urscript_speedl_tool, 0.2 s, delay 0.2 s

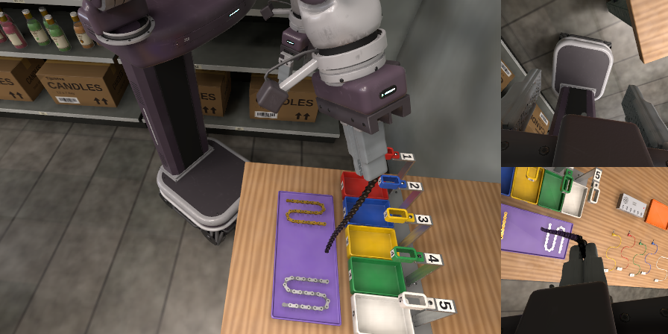R 147 296 217, 35 87 -35, 33 -46 -82, 5. L 113 456 605, 0 100 0, -64 0 -77, 94. Camera 1450, 0 81 59, 100 0 0

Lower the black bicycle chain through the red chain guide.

speedl(in_tool([0.117, 0.063, -0.151, -0.24, 0.14, -0.55]), a=5) # right
rq_move(255) # right
speedl(in_tool([0.000, 0.000, 0.000, 0.00, 0.00, 0.00]), a=5) # left
rq_move(0) # left
